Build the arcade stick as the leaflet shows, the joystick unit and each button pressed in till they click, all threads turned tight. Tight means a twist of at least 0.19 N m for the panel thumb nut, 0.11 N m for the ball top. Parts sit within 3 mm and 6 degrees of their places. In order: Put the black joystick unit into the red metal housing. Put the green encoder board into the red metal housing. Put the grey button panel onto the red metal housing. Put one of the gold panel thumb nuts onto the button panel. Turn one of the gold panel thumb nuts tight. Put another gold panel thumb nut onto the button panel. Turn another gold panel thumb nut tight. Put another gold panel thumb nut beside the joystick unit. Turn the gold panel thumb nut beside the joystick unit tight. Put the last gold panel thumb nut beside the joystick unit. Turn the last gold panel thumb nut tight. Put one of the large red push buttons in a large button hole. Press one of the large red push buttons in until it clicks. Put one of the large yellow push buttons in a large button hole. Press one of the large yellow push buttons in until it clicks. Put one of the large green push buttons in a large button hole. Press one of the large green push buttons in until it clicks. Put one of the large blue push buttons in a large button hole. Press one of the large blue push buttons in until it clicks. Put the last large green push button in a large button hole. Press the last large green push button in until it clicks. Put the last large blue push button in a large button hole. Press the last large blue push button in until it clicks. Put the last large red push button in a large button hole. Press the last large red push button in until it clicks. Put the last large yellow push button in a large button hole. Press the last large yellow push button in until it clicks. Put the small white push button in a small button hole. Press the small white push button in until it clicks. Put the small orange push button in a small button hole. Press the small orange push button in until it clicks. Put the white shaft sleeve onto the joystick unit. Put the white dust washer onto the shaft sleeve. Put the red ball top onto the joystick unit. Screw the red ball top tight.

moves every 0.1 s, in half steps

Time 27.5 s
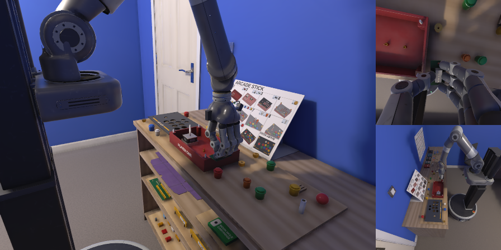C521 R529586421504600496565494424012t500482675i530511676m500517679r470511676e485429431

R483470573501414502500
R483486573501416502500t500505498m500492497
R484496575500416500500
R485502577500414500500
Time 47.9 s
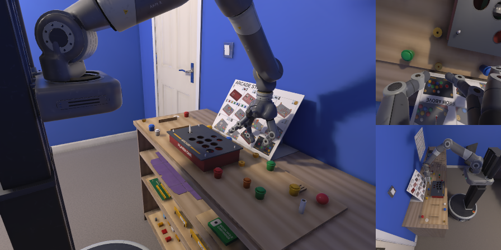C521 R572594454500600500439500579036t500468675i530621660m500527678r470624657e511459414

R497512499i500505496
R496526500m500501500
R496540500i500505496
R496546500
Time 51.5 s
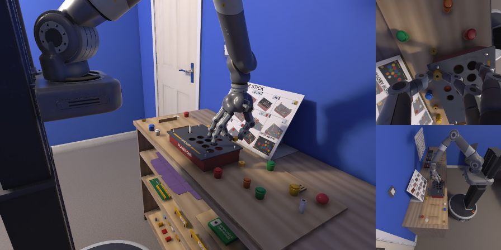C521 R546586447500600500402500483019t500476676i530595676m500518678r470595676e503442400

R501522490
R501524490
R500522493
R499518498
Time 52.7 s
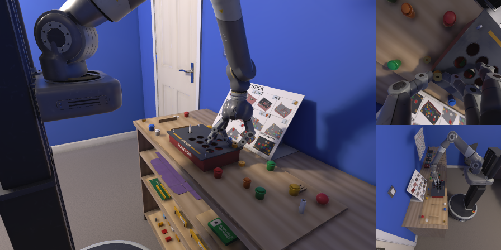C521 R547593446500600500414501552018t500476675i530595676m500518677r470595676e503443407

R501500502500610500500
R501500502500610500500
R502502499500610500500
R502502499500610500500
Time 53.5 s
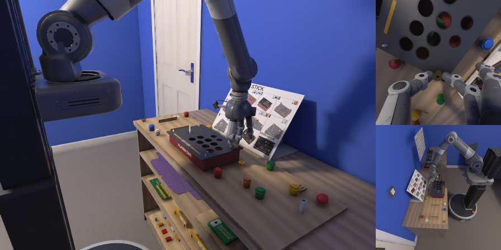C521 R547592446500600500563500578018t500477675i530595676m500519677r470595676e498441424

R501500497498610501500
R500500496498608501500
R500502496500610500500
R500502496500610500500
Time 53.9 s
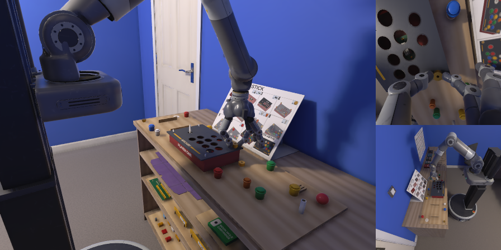C521 R548592446500600500600500505018t500477675i530595676m500519677r470595676e495441433

R500500496500610500500
R498502497500608500500
R497502495500608500500
R497502495498610501500
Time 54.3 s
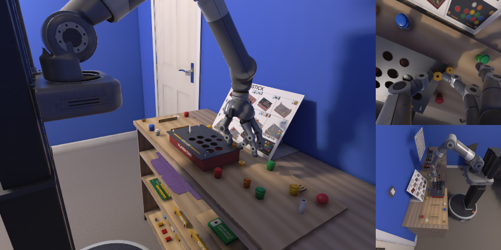C521 R548592445500600501570501428018t500476676i530595676m500518677r470595676e491442442

R497502495498610501500
R496502498500610500500t500507497i500499500m500490497
R496502498500610500500
R496502498498608501500
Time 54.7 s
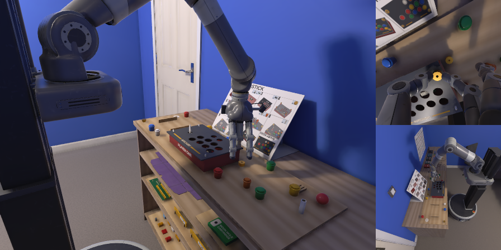C521 R547592445500600501492501400018t500475675i530594676m500517677r470595676e487446453

R495502499498608501500
R496500500497610499500
R497502499497610499500m500492498
R497502499500608500500
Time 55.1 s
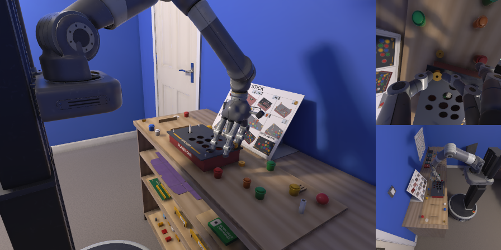C521 R547592445500600500420500441018t500475675i530594676m500517678r470595676e481452464

R497500499500606500500
R497502499500590500500
R499502498498568501500t500506498m500494498
R499502498498540501500t500502499m500498499
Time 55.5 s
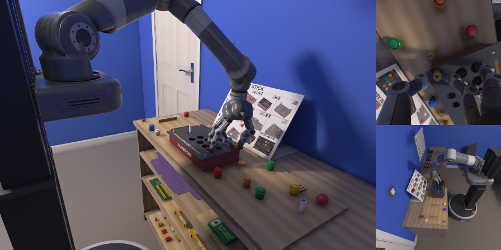C521 R547592446500600500400500498019t500475675i530594676m500517678r470595676e476459472

R499502498t500499500m500501500
R499500498500502500500t500497500m500502500
R499502498500496500500t500496500m500503500
R499500498500472500500t500496500m500504500
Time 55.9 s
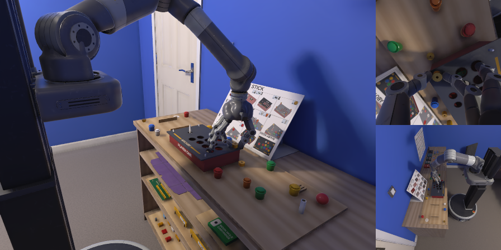C521 R547593445500600500400500498025t500472675i530594676m500520678r470595676e476460473

R500500500500444500500t500496500i500514493m500507500r500514493
R500498500500418500500t500499500i500520489m500506500r500520489
R500500500500400500500r500522486
R502498499500392500500i500514490m500502500r500515489
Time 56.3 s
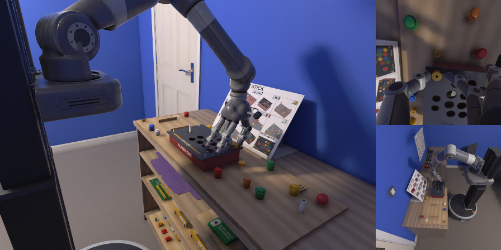C521 R547593445501600500423500437033t500470675i530612666m500526678r470616664e479454466

R502498499501392502500i500511492r500510492
R500498500501392502500i500509493r500506495
R500498500500392500500i500506495r500504497
R500498500502394499500
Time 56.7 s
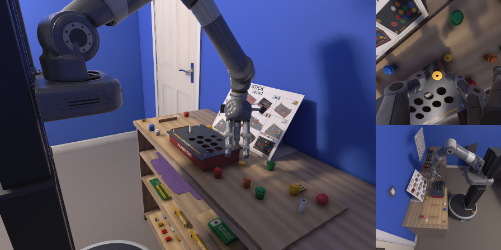C521 R547592445500600500496500400033t500470675i530623658m500527678r470624657e485447456

R501498502501394502500r500501499
R500498500501392502500i500501499
R501498502500392500500
R500500500500394500500r500503497
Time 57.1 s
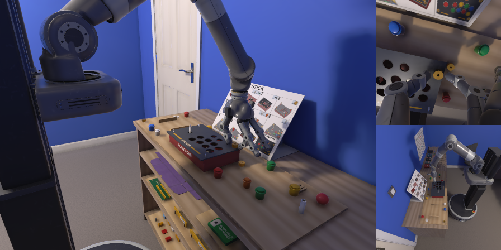C521 R547592445500600500571500430033t500470675i530624657m500527678r470622660e489443446

R500500500501394502500
R502500499501392502500
R500500500500392500500
R500500500500394500500
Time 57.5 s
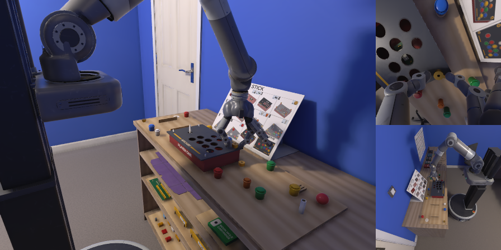C521 R547592445500600500600500506033t500470675i530624657m500527678r470622659e493441436

R500500500501394502500
R500500500501394502500
R500500500500394500500
R500500500500392500500
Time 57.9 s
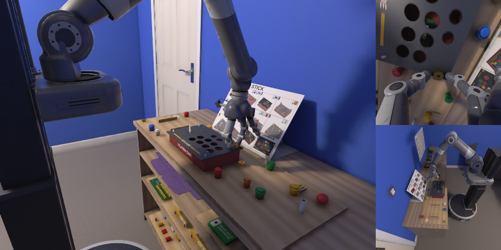C521 R547592446500600500563500578033t500470675i530624657m500527678r470622659e497440427

R500500500500392500500
R500500500501394502500
R499502498501394502500
R500502500500394500500
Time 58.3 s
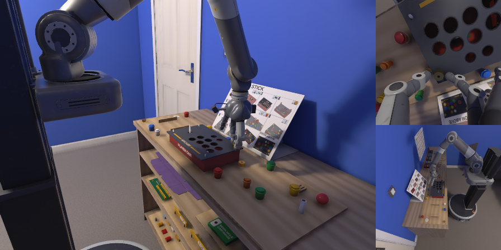C521 R547592445500600500484500599033t500470675i530624657m500527678r470622659e500441417

R500500500502396499500t500503500m500496500r500503498
R500500500500412500500t500504500m500495500
R499502498500432500500m500495500
R501502502500462500500t500504501m500495500
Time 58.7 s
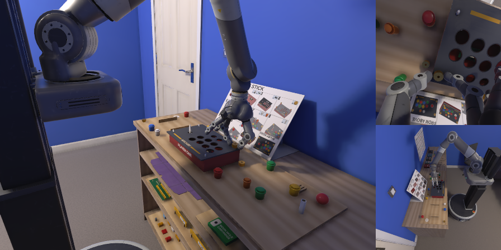C521 R547593445500600500430500572025t500474675i530624657m500522678r470624657e503443410

Rt500504501m500495500
R500498500t500504500m500495500
Rt500505500m500500499
Rt500502499m500497499
Rt500504498i500498502m500492497r500497503
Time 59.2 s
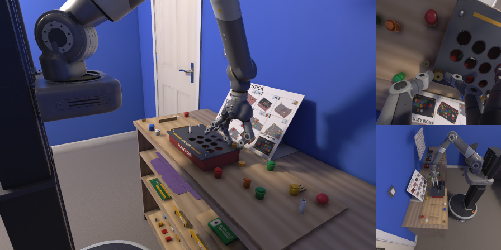C521 R547593446500600500429500571021t500477676i530624657m500521678r470625657e503443410

R500500500500516500500t500510496i500496504m500481493r500494505
R500500500500542500500t500518492i500494505m500470486r500493506
R500498500500568500500t500524489i500492506m500462480r500492506
R500498500500592500500i500492506r500492506
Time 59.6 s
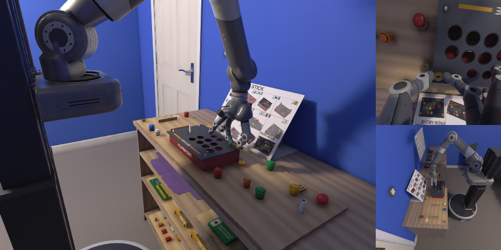C521 R547593446500600500453500588017t500479675i530618662m500519678r470618663e502442413

R500498500500604500500i500492506r500492506
R500498500500608500500i500492505r500492505
R501498497500608500500i500492505r500492505
R501498497500606500500i500492505r500492505
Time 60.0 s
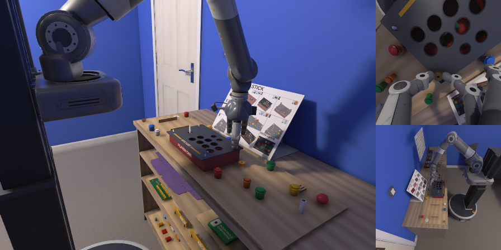C521 R547593446500600500533500594016t500479675i530609669m500518678r470607670e499441421

R499498498498606501500i500492505r500492505
R499498498498608501500i500492504r500492504
R499498498499608498500i500491504
R499498498499606498500
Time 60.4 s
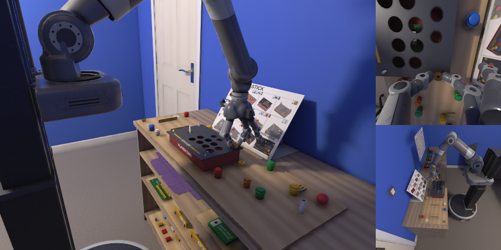C521 R547593446500600500592500539016t500479675i530599674m500518678r470598675e496441430

R499498498498606501500i500496502r500497501
R498498497498608501500
R498498497500608500500
R498498497500606500500
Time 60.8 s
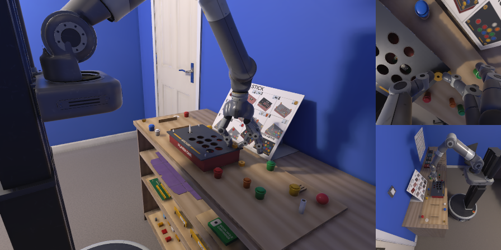C521 R547593446500600500591500458016t500479675i530595676m500518678r470595676e492442440

R498500497500606500500
R498500497500606500500
R498498497498608501500
R496500498498608501500
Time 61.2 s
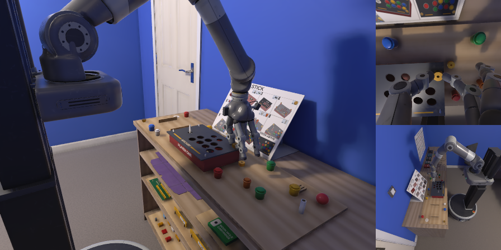C521 R547593446500600500530500405016t500479675i530595676m500518677r470595676e488445450

R496500498500606500500
R496498498500606500500
R496500498498608501500
R497500499498608501500
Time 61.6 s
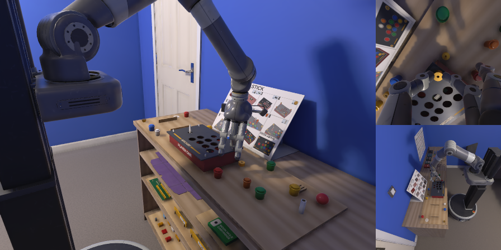C521 R547593445500600500450500414016t500478675i530595676m500518677r470595676e483450460

R497500499500608500500
R497500499500606500500
R497500499498596501500
R497500499498580501500
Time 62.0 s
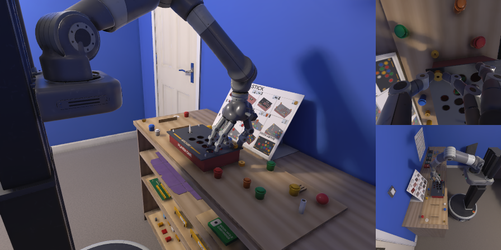C521 R547593446500600500403500476016t500478675i530595676m500518677r470595676e478458470

R499498498499554498500t500512495m500480492
R499500498499524498500t500499500m500499500
R499500498500506500500t500499500m500501500
Rt500498500m500502500
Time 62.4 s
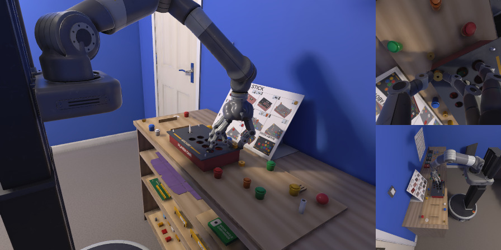C521 R547593446500600500400500501020t500476675i530595676m500520678r470595676e476460473

R499500498500486500500t500497500m500503500
R499500498500460500500t500494500i500509496m500507500r500508496
R500498500500430500500t500493500i500519490r500516491
R500498500500406500500t500495500i500520488r500517490
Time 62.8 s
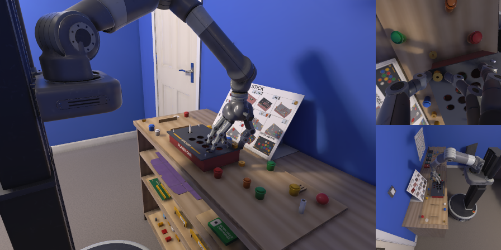C521 R547593445500600500404500472031t500471675i530604672m500526678r470602672e478457470

R500498500500394500500t500499500i500516489r500516490
R500498500501390502500i500512491r500512492
R500498500501390502500i500509493r500510492
R502498499502392499500r500507494
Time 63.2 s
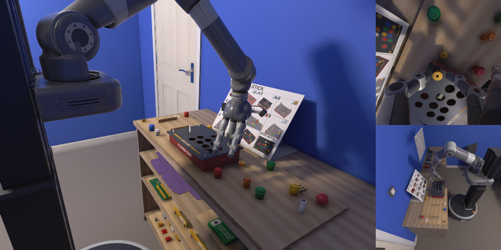C521 R547593445500600500457500410034t500470676i530622659m500527678r470620661e483450460

R500498500502392499500
R500498500500390500500i500501499
R501498502500392500500
R501500502501392502500
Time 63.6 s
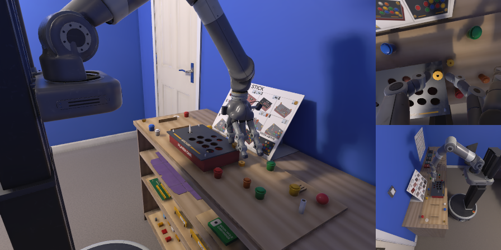C521 R547592445501600500538500408034t500470675i530624658m500527678r470624657e488444449

R500500500501392502500
R500500500500392500500
R500498500500392500500
R500500500501392502500
